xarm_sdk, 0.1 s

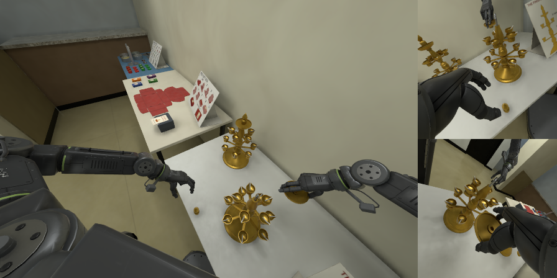R 431 -225 986, 1 1 -100, -7 100 1, 79, tips 13 16 106, 21 114 89, 1 101 103, -8 28 57, -16 29 51. L 324 198 933, -26 -22 -94, -64 77 0, 50, tips 13 -8 105, 20 -70 105, 5 -71 105, -8 -34 55, -18 -33 50. Base. Camera 130 25 1492, 66 22 -72, 32 -95 0
right.set_servo_cartesian([431.1, -224.7, 986.3, 179.2, 0.6, -176.1])
right.set_gripper_position(834)
right.move_thumb(12.6, 15.8, 106.1)
right.move_index(20.9, 113.9, 88.9)
right.move_middle(1.5, 101.1, 103.4)
right.move_ring(-7.6, 27.8, 56.7)
right.move_little(-16.0, 28.7, 51.4)
left.set_servo_cartesian([323.6, 197.9, 933.1, -180.0, -20.1, -140.0])
left.set_gripper_position(527)
left.move_thumb(13.0, -8.0, 104.7)
left.move_index(20.2, -70.2, 105.3)
left.move_middle(5.4, -70.9, 105.5)
left.move_ring(-8.0, -34.2, 55.3)
left.move_little(-17.6, -32.9, 49.9)
base.move(0.0, 0.0, 0.0)

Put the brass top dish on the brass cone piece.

right.set_servo_cartesian([421.2, -170.0, 1034.7, 177.9, -0.3, -175.1])
right.set_gripper_position(676)
right.move_thumb(11.0, 29.1, 104.1)
right.move_index(20.9, 115.1, 87.4)
right.move_middle(2.5, 88.4, 107.3)
right.move_ring(-7.8, 28.7, 55.3)
right.move_little(-15.4, 28.3, 51.6)
left.set_servo_cartesian([323.3, 197.9, 933.1, -179.9, -20.1, -140.1])
left.set_gripper_position(528)
left.move_thumb(13.1, -8.1, 104.7)
left.move_index(20.3, -70.4, 105.3)
left.move_middle(5.4, -71.1, 105.5)
left.move_little(-17.5, -33.1, 49.9)
base.move(0.1, 0.0, 0.0)
